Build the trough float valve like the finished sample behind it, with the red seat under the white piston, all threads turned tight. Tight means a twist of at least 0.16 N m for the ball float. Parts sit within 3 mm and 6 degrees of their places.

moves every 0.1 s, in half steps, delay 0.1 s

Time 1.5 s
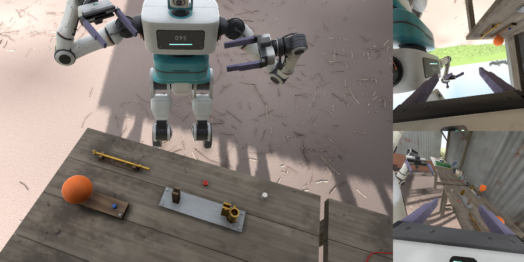C554 R433650461567532432433487427128e355694494 L532661456403525499501500400128e607711491

hold
R500494500 L500494500
R500480500e499480502 L500480500e500480500
R500464500e501464498 L500464500e500464500
R500454500e498454499 L500454500e501454498
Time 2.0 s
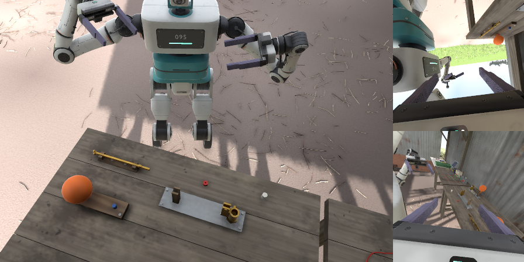C554 R433646461567532432433487427128e355692494 L532657456403524499501500400128e608709491

R500452500e496450505 L500452500e503452497
R500454500e497454503 L500454500e502456499
R500466500e504468495 L500468500e497466503
Re509488492 L500486500e494482507
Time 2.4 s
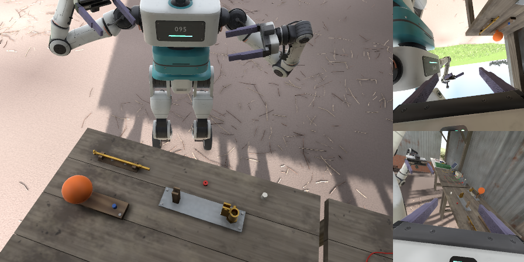C554 R433636461567532432433487427128e354682495 L532647456403525499501500400128e608699490

R500498500
L500500500
hold
hold
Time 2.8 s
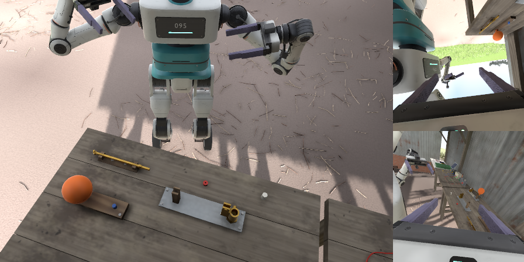C554 R433635461567532432433487427128e355680494 L532647456403525499501500400128e607697491

hold
B506500498
B517500494
B531500489
B543499485
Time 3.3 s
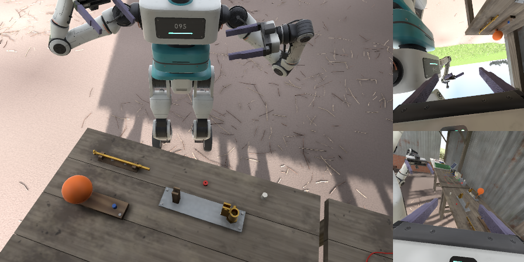C554 R433635459566532432432487428128e355680492 L532646454403525499501500400128e607696487

B552499482
B558499480
B562499478
B562499478
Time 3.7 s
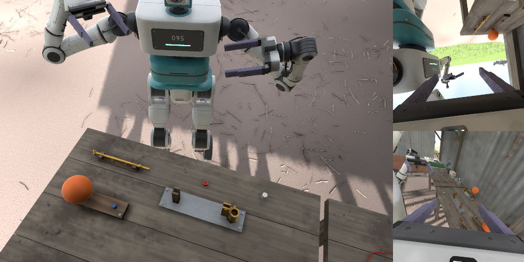C554 R429635440562532428428487432128e353680477 L528647429403525505495500400128e605696460

B559499479
R499500502 B553499481
B545499484
B534499488
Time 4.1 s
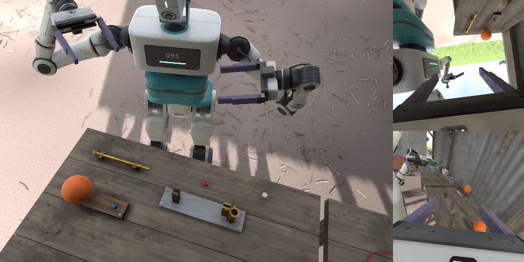C554 R424635417558532425424487436128e351680460 L522647401404525511489500401128e600696426

B521500493
B508500497
hold
hold
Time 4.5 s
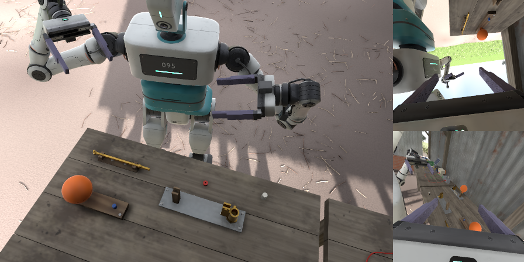C554 R421636408556532423423487438128e349680453 L518647389404525514486500401128e598696413

hold
hold
hold
hold
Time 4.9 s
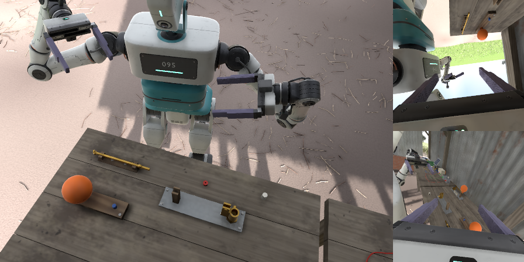C554 R421635409556532423423487438128e349680453 L519647390404524513486500401128e598696413

L501524490502496494460
L500552479501490488460
L500576471501484484460
L500592465502482480500
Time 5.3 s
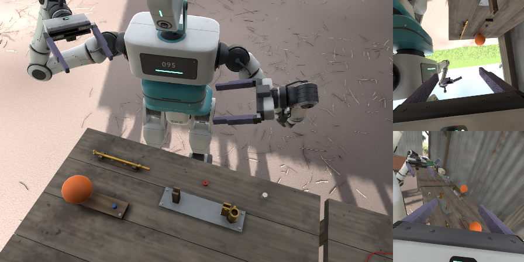C554 R421635409556532423422487438128e349680453 L519654387405530509491501400128e598698415

L501600461502480478500
L502604459503480476460
L503604459503478476460
L503602461503478476475
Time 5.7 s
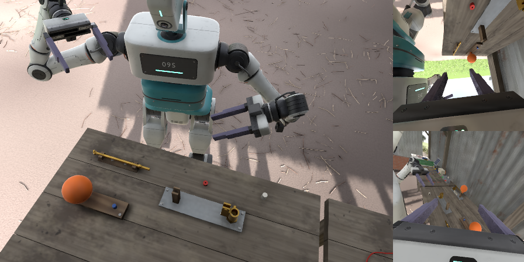C554 R421635409556532423423487438128e349680453 L519676378411545496507504400060e599703424

L503602459503480476500
L503602459503480476500e497514524
L505602460503478476500e495514524
L505602462502478478500e496512522
